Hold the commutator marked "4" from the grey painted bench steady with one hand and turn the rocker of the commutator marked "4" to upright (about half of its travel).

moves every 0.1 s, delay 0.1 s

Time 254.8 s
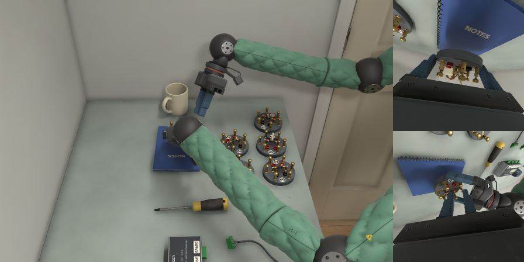C541 R498705502465577447546465418022e641689536 L485723500488567573401500484099e574689361

R493496494499497502500 L515496493500506500500
L508497498
R500497499
R501497500500500501500
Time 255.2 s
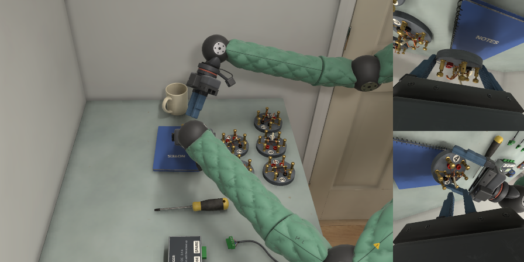C541 R492703497465574443553466423022e637686534 L494722496498567574400500497099e575688356

L501497499
hold
R501500499
R500506497
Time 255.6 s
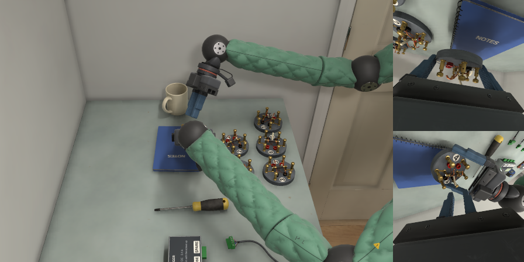C541 R492703497465574443554466423022e637686534 L494723496498567574400500497099e575688356

R498513494
R496518491500499500500 L501497499
R495519491
R497513493
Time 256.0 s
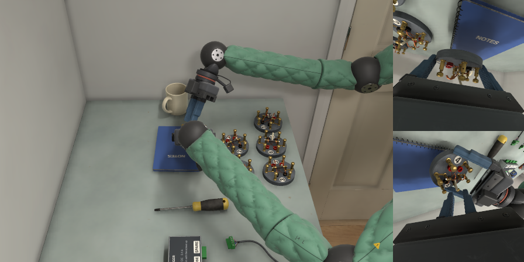C541 R491707495465574443554466423022e636686531 L494723496498567574400500497099e575688356

R499507496500500500484
L502496500
hold
hold
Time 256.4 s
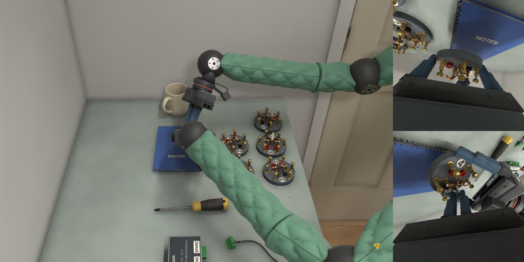C541 R489713492466574442554466423004e635686529 L494723495498567574400500497099e575688356

hold
hold
R501498500500500502500
R502497500500500506500
R503496500501501511500
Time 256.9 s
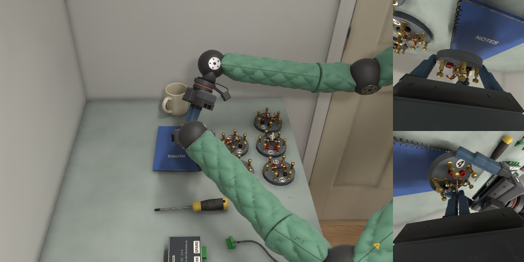C541 R489713493464573442555466423005e635686529 L494723495498567574400500497099e575688356

R504496500502500515500
R504496500502500518500
R504496500501500519500
R504497500501500518500
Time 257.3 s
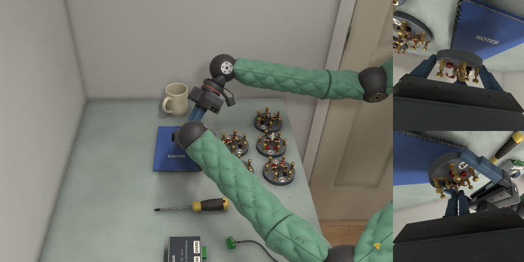C541 R490712493448564444560481423005e644694529 L494722495498567574400500497099e575688356

R504497500502500517500
R504497500502500516500
R504497500501500513500
R503497500501500508500
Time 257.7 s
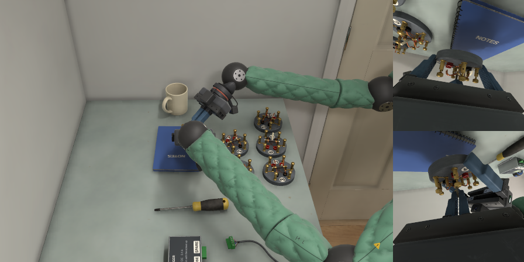C541 R492711492434550445563498422005e653703528 L494723496498567574400500497099e575688356

R502498500501500504500
hold
hold
hold
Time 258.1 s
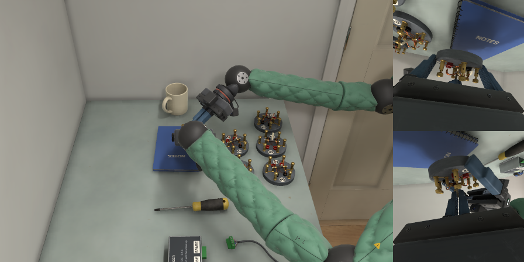C541 R492711492431547445563501422005e656705527 L494723496498567574400500497099e575688356

R501498500500500500519
hold
hold
R502498500
R503497501
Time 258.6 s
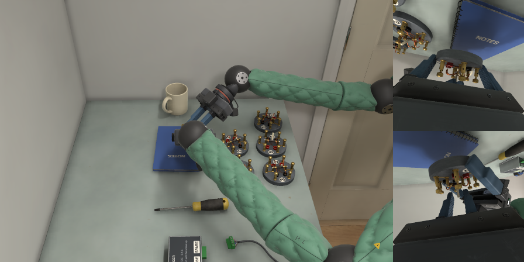C541 R492711492431547445563501422024e655705527 L494722495498567574400500497099e575688356

R506493503
R511488507 L500497501
R520485514 L495497503500497500500
R529486520 L487497507500493500500
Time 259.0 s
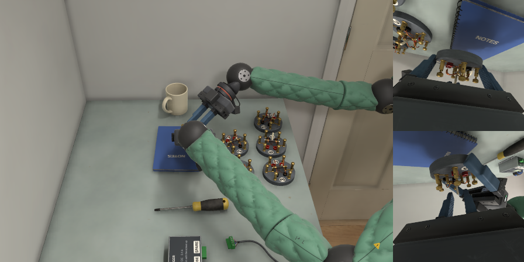C541 R494709494431547445563502422024e657705529 L494723496498567574400500497099e575688356

R535491523 L476498512500489500500
R535496522 L466498517500484501500
R525500515 L462498518501482501500
R515499508 L461498517501482500500
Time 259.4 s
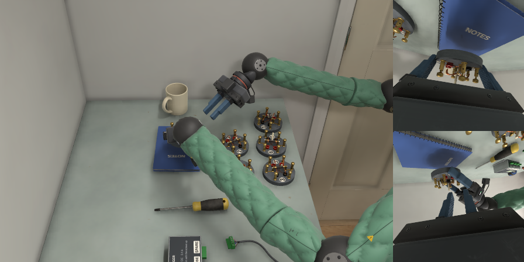C541 R507706503431547445563502422024e668711536 L483723500486567573402500481099e573689364

R507499503 L462498516500482500500
L462498517500482501500
L464498516500482501500
L463497516500482501500
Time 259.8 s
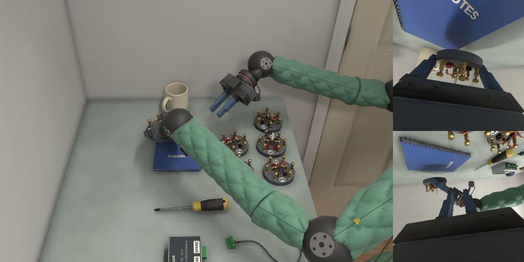C541 R511706506431547445563501422024e672712538 L466724508467567566410500455099e570691378

L464497516500482501500
L464496516500482500500
L464497516500482500500
L464498516500481501500
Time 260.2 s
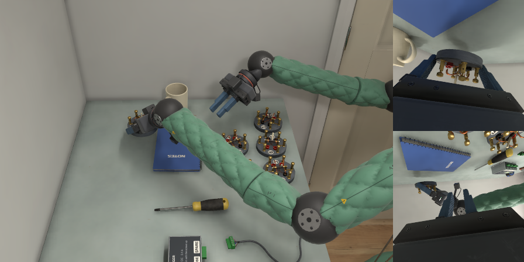C541 R511706506431547445563501422024e672712538 L449725514451567555426500433099e567691396

L467503515500481501500
L471508513500483501500
L477514510500485501500
L483518507500486501500
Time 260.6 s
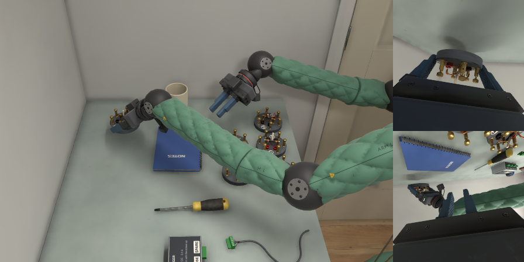C541 R511706505431547445563501422024e671712537 L433728521438567540446500416099e565687416

L490520504500489500500
L495518502500492500500
L499512500500494501500
L500505500
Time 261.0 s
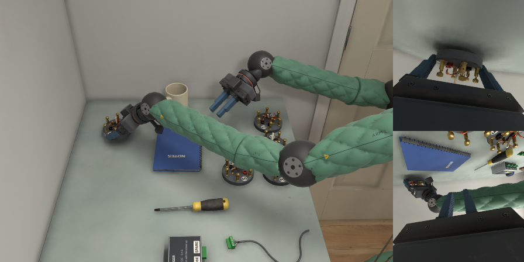C541 R511706506431547445563501422024e672712537 L426738523432567529461500408099e565684430

L501500500500499500500
hold
hold
L502499500500500500510
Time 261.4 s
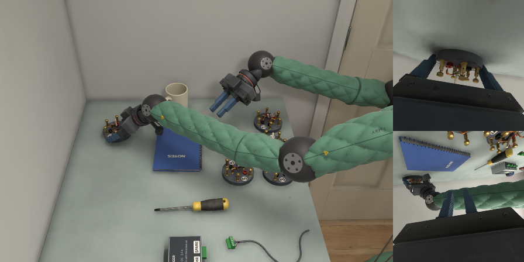C541 R511706505431547445563501422024e672712537 L426740523431567527464500407099e565683432

hold
hold
L502499500
hold
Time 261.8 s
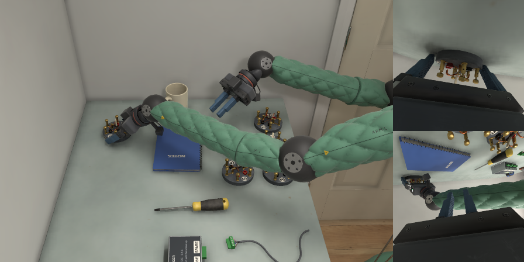C541 R511706505431547445563501422024e671712537 L426740523431567527464500407109e565683432

L504493499
L507486497
L512472495
L517457494
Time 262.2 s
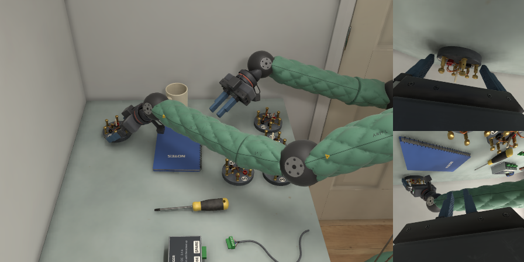C541 R511706505431547445563501422024e671712537 L428736522431567527464500407109e566685430

L518448493
L515445495
L510457496
L506471498
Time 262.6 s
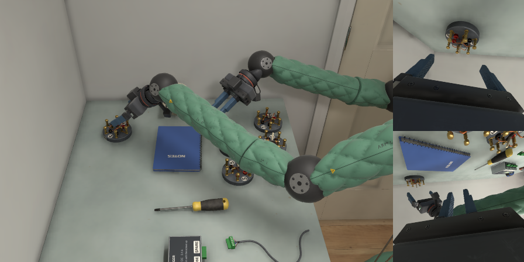C541 R511706505431547445563501422024e671712537 L434715520431567527464500407109e568689421

L504484500
L502492500
hold
hold
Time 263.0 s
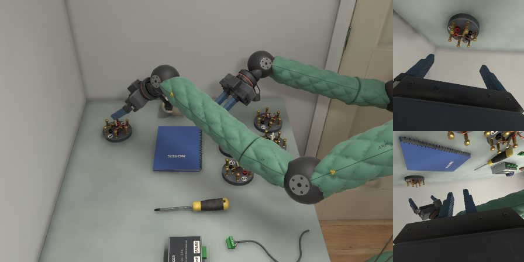C541 R511706505431547445563501422024e671712537 L435710519431567527464500407109e567689420

hold
hold
hold
hold
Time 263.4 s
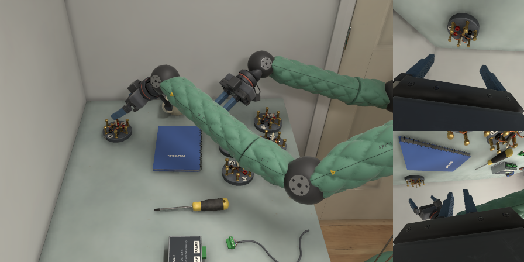C541 R511706505431547445563501422024e671712537 L435710519431567527464500407109e567689419

hold
hold
hold
hold
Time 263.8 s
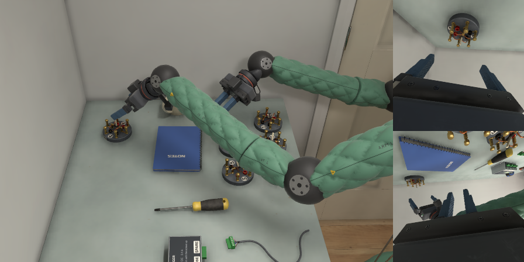C541 R511706505431547445563501422024e671712537 L435710519431567527464500407109e567689419

done
